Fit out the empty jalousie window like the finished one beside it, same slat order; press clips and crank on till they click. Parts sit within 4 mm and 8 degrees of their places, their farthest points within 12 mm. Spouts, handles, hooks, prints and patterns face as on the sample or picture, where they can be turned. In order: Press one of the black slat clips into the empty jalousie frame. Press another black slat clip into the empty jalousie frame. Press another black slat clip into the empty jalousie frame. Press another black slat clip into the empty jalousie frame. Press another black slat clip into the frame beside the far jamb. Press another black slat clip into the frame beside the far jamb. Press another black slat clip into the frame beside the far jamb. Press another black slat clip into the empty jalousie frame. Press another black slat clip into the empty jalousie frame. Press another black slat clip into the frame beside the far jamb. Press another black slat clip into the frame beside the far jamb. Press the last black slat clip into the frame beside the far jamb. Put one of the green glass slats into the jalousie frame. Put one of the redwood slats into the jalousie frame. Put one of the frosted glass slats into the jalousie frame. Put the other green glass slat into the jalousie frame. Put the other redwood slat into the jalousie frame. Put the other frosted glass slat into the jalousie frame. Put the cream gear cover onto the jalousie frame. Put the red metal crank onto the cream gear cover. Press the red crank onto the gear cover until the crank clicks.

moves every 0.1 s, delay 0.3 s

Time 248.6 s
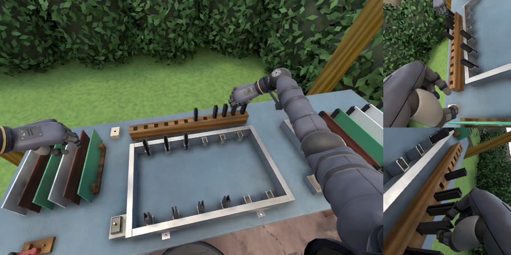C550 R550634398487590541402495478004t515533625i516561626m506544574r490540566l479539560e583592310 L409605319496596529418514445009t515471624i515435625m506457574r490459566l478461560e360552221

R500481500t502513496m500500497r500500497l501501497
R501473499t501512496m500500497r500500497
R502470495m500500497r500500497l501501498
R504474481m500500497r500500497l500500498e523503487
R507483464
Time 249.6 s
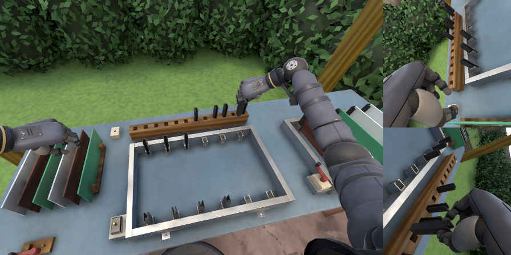C550 R553619385487590541402496479002t515535624i516560625m507544566r490540558l479540553e597594300 L409605319496596529418514445009t515471624i515435625m506457574r490459566l478461560e360552221

R510503449
R510503449
R510503450t502512496r500502499l500501500
R510503450
R510502450
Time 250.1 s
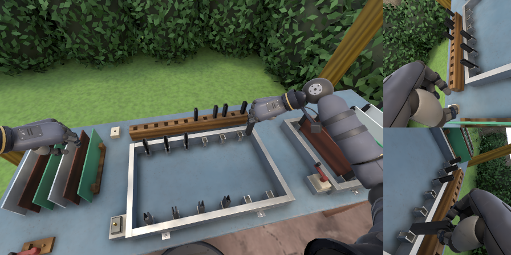C550 R558620357487590541402496479003t515535624i516560625m507545563r490541556l478541551e615598276 L409605319496596529418514445009t515471624i515435625m506457574r490459566l478461560e360552221

R510502451
R510503450
R510504450
R510504451
R509508455
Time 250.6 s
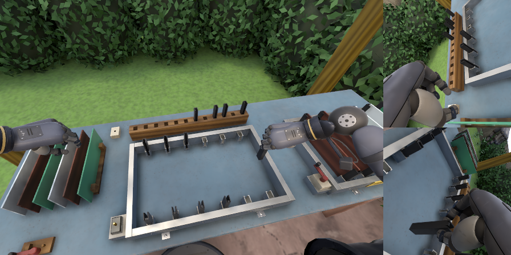C550 R564621329487590541402495478003t516535624i516560625m507545563r490543556l478542551e626591248 L409605319496596529418514445009t515471624i515435625m506457574r490459566l478461560e360552221

R508514462
R505516476
R503515489
R501510497
hold
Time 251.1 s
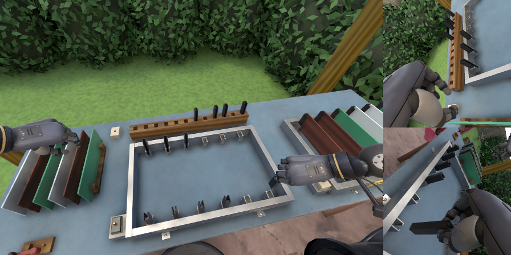C550 R568624306486590541403495478003t516535624i516560625m507545563r490543556l478542551e619597219 L409605319496596529418514445009t515471624i515435625m506457574r490459566l478461560e360552222

R500501500499500500500
hold
hold
R501501501500500501500
R501503502500500502500
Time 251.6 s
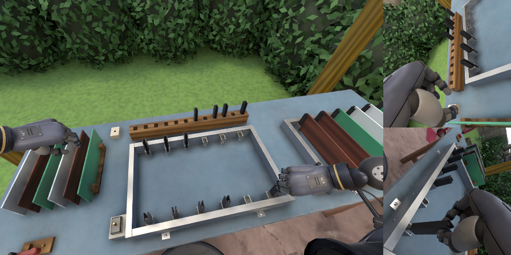C550 R569629301486590540403495478003t516535624i516560625m507545563r490543556l478542551e616598215 L409605319496596529418514445009t515471624i515435625m506457574r490459566l478461560e360552221

R501505501500500502500
R501505500500500502500
R500504500
R500504500
R500506500
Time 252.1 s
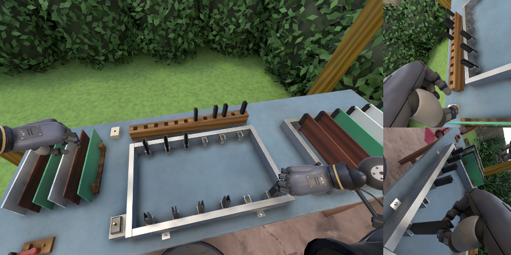C550 R569630301484590540403493478003t516535624i516560625m507545563r490543556l478542551e616598215 L409605319496596529418514445009t515471624i515435625m506457574r490459566l478461560e360552221

R500509500
R500512500
R500514500
R500513500
R500511500
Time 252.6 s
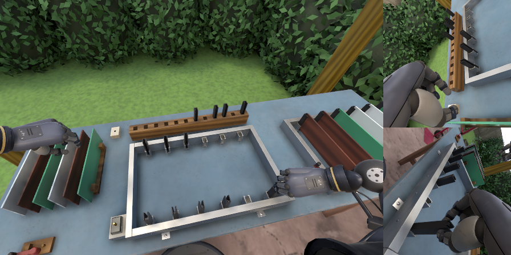C550 R569633301483590540403492478003t516535624i516560625m507545563r490543556l478542551e615599215 L409605319496596529418514445009t515471624i515435625m506457574r490459566l478461560e360552221

R500506500
R500502500
hold
hold
R500502499t502514496i502485495
